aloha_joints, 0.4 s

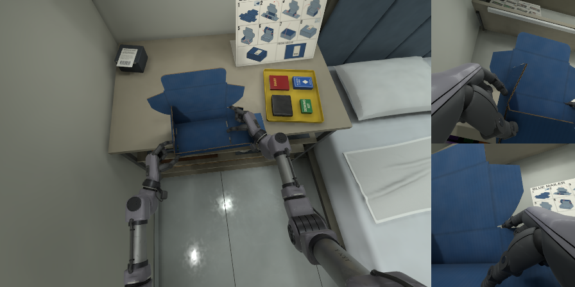R joints 11 7 75 101 -33 -52, 603 -131 843, 46 76 -45, 82 -17 55, 66, tips 17 -6 124, 26 106 124, 5 44 74, -11 40 66, -27 37 60. L joints -15 2 106 93 -19 -42, 482 124 875, 60 -70 -38, -76 -36 -54, 32, tips 15 -15 125, 23 -79 126, 5 -44 71, -11 -40 63, -27 -37 57. Torso joints 489. Base. Head -9 69. Camera 216 -8 1576, 36 -5 -93, -15 -99 0
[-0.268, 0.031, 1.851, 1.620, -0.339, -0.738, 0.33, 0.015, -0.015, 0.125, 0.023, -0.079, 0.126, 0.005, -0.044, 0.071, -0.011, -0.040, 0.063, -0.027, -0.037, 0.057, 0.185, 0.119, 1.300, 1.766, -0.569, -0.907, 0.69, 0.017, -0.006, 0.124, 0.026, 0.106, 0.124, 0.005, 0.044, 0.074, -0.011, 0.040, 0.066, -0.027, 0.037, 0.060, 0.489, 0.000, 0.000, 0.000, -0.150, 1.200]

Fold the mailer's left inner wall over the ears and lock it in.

[-0.267, 0.002, 1.865, 1.517, -0.347, -0.676, 0.14, 0.015, -0.020, 0.124, 0.022, -0.069, 0.125, 0.005, -0.044, 0.067, -0.011, -0.041, 0.060, -0.027, -0.038, 0.055, 0.185, 0.128, 1.280, 1.829, -0.581, -1.000, 0.78, 0.001, -0.014, 0.119, 0.027, 0.113, 0.120, 0.005, 0.044, 0.074, -0.011, 0.040, 0.066, -0.026, 0.037, 0.060, 0.488, 0.000, 0.000, 0.000, -0.149, 1.200]
